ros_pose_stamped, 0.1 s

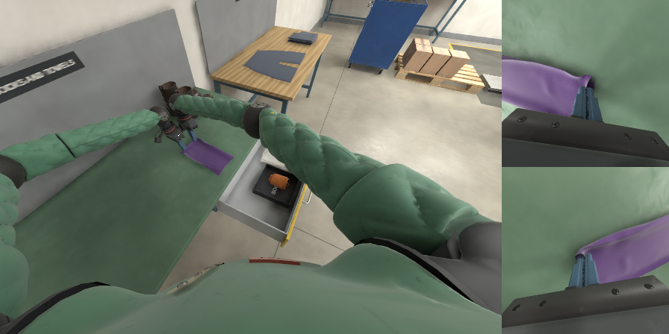R 875 221 221, -23 -11 -97, -66 -71 24, 2. L 811 274 222, -10 -23 -97, 69 68 -24, 2. Base. Head -8 54. Camera 140 -4 917, 57 -9 -81, -14 -99 1
right_pose: {position: {x: 0.8753, y: 0.2212, z: 0.2209}, orientation: {x: 0.921, y: -0.367, z: -0.087, w: 0.096}}
right_gripper: {position: 0.0019}
left_pose: {position: {x: 0.8113, y: 0.2736, z: 0.2222}, orientation: {x: -0.376, y: -0.918, z: 0.128, w: 0.003}}
left_gripper: {position: 0.0018}
base: {forward: 0.0000, left: 0.0000, turn_left: 0.000}
head: {pan: -0.140, tilt: 0.942}

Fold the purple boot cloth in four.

right_pose: {position: {x: 0.8747, y: 0.2215, z: 0.2210}, orientation: {x: 0.921, y: -0.366, z: -0.086, w: 0.097}}
right_gripper: {position: 0.0279}
left_pose: {position: {x: 0.8105, y: 0.2738, z: 0.2218}, orientation: {x: -0.376, y: -0.918, z: 0.128, w: 0.003}}
left_gripper: {position: 0.0278}
